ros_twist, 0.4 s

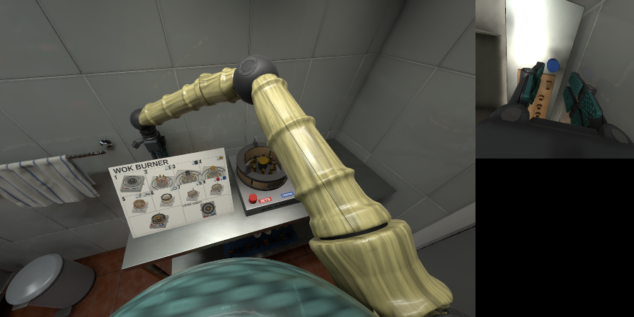R 767 274 124, 8 1 -100, 100 6 8, 47. Base. Camera 132 -13 679, 71 -11 -69, -16 -99 0

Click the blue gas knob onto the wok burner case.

twist: {linear: {x: 0.007, y: -0.001, z: -0.126}, angular: {x: 0.00, y: 0.00, z: 0.00}}
gripper: {position: 0.047}
cmd_vel: {linear: {x: 0.000, y: 0.000}, angular: {z: 0.000}}
